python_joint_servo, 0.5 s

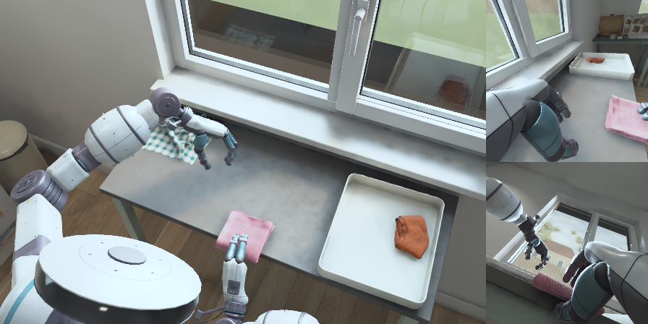R joints 83 36 -116 123 -76 -97 110, 544 21 16, 93 26 -28, 28 1 96, 42, tips 21 21 153, 29 84 154, 6 84 155. L joints 86 48 -47 93 99 -73 -9, 740 182 115, -32 -28 -90, -64 77 -1, 46, tips 21 -25 153, 30 -91 154, 6 -91 154. Torso joints 368. Base. Camera -31 -322 1315, 53 29 -80, 42 -91 -4
right.servo_j([1.449, 0.622, -2.026, 2.140, -1.321, -1.687, 1.912])
right.gripper.move(0.042)
right.move_thumb(0.021, 0.021, 0.153)
right.move_index(0.029, 0.084, 0.154)
right.move_middle(0.006, 0.084, 0.155)
left.servo_j([1.496, 0.841, -0.821, 1.622, 1.723, -1.281, -0.164])
left.gripper.move(0.046)
left.move_thumb(0.021, -0.025, 0.153)
left.move_index(0.030, -0.091, 0.154)
left.move_middle(0.006, -0.091, 0.154)
torso.move(0.368)
base.move(0.000, 0.000, 0.000)

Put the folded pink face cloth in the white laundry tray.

right.servo_j([1.446, 0.622, -2.027, 2.142, -1.323, -1.688, 1.909])
right.gripper.move(0.033)
right.move_index(0.029, 0.074, 0.155)
right.move_middle(0.006, 0.074, 0.155)
left.move_thumb(0.021, -0.024, 0.153)
